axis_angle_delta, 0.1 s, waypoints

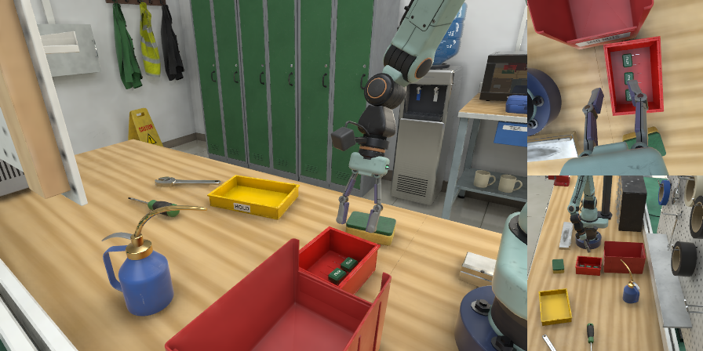R 244 5 133, 0 36 -93, 100 7 3, 36. Camera 70 444 402, 59 -71 -38, -78 -62 -5

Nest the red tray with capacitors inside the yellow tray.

position: -1.2 -0.2 -2.9; rotation: 0.35 0.19 -0.91 8.0; gripper: 3.6
